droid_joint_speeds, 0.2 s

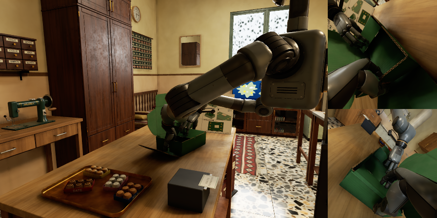R joints 24 26 -17 88 67 -76 -70, 588 -141 58, 19 9 -98, 4 99 10, 56, tips 17 11 123, 27 84 125, 6 83 124, -16 83 121. L joints 47 43 -71 93 50 -44 -21, 597 80 26, 31 26 -91, -21 96 20, 21, tips 21 -36 124, 24 -48 115, 6 -99 125, -16 -81 121. Torso joints 694. Camera -72 909 400, 62 -77 -15, -78 -63 -1

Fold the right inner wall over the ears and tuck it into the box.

[-0.03, 0.03, -0.13, 0.07, -0.26, 0.08, 0.09, 0.49, 0.000, 0.006, 0.000, 0.000, 0.000, 0.000, 0.000, -0.005, 0.000, 0.001, -0.007, 0.000, 0.00, 0.00, 0.00, -0.01, 0.00, 0.00, 0.00, 0.94, 0.000, 0.000, 0.000, 0.000, 0.000, 0.000, 0.000, 0.000, 0.000, 0.000, 0.000, 0.000, 0.000]
